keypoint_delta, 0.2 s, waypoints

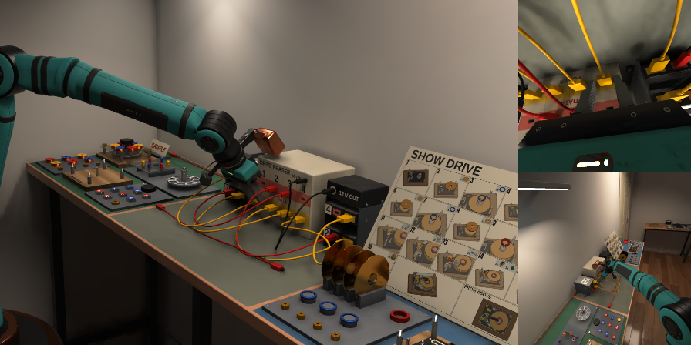R 9 512 1611, 45 82 34, -61 0 79, 33. Camera 576, 1 27 96, 100 -3 0

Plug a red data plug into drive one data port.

R459440470483503527474502507
